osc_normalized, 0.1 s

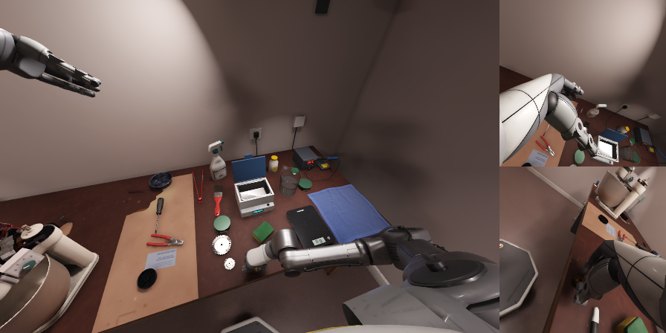R 355 -109 17, 0 2 -100, 18 98 2, 8, tips 17 33 122, 18 68 124, 7 47 80, -11 44 71. L 644 213 705, 17 -76 -63, -86 -43 28, 104, tips 9 10 133, 25 -112 135, 7 -113 135, -11 -113 131. Camera 136 -23 817, 71 -21 -67, -28 -96 0

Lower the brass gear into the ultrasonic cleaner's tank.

[-0.005, 0.000, -0.005, 0.000, 0.000, 0.000, 0.84, 0.000, 0.000, 0.000, 0.000, 0.000, 0.000, 0.000, 0.000, 0.000, 0.000, 0.000, 0.000, 0.000, 0.000, 0.000, 0.000, 0.000, 0.000, -1.00, 0.000, 0.000, 0.000, 0.000, 0.000, 0.000, 0.000, 0.000, 0.000, 0.000, 0.000, 0.000]
